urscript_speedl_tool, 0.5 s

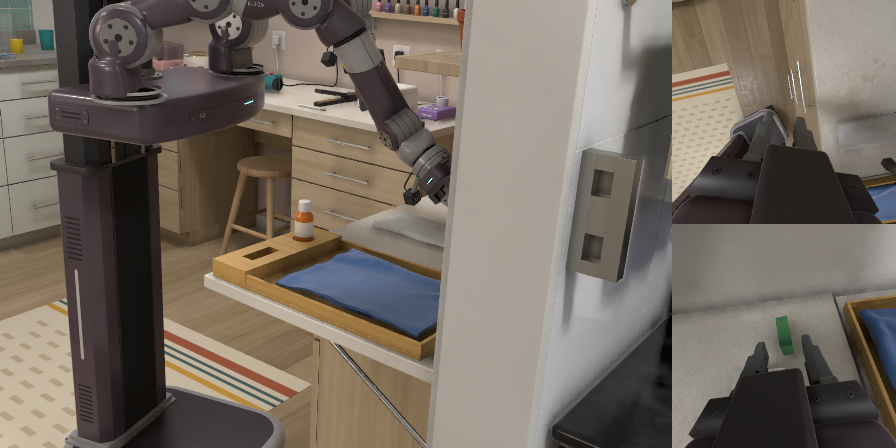R 270 407 1235, 66 58 -48, -59 -1 -81, 49. L 87 293 1651, 23 97 13, 49 0 -87, 30. Base. Camera 1311, 1 32 95, 100 -4 0

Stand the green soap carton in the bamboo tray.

speedl(in_tool([-0.010, 0.003, 0.081, 0.06, 0.01, -0.03]), a=5) # right
rq_move(121) # right
speedl(in_tool([0.000, 0.001, 0.000, 0.00, 0.00, 0.00]), a=5) # left
rq_move(172) # left
set_base([0.000, 0.000, 0.000])
